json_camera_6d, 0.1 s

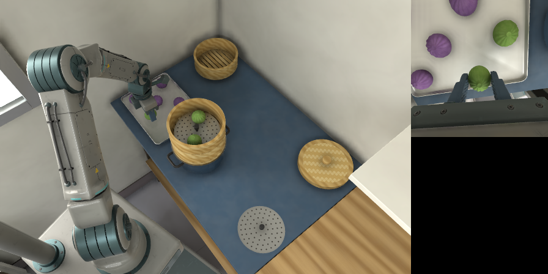R -204 -86 1208, 6 51 86, 53 71 -46, 39. Camera 1042, -5 -51 -86
{"arm": {"position": [-0.204, -0.086, 1.208], "rotation": [0.846, -0.482, 0.226, 0.529, 0.714, -0.458], "gripper": 0.039}}

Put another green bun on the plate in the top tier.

{"arm": {"position": [-0.197, -0.102, 1.161], "rotation": [0.905, -0.391, 0.169, 0.422, 0.767, -0.483], "gripper": 0.038}}
